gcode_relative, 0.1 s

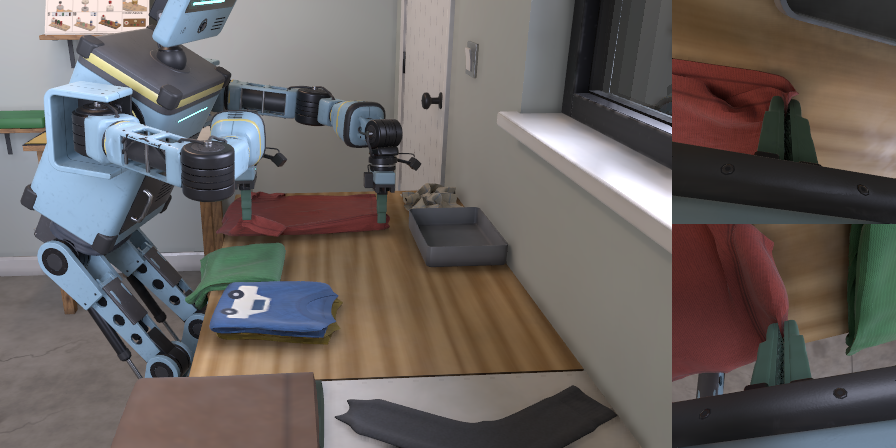R 335 -101 74, 2 -7 -100, 27 -96 7, 3. L 633 40 36, 2 -13 -99, 27 -95 13, 3. Base. Camera 847 -1462 602, -20 91 -36, 98 21 0

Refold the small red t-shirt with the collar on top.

T1 G91 G1 X-0.1 Y0.8 Z1.0 A0.0 B0.0 C0.0 S0.0
T2 G91 G1 X0.0 Y0.0 Z0.0 A0.0 B0.0 C0.0 S5.5
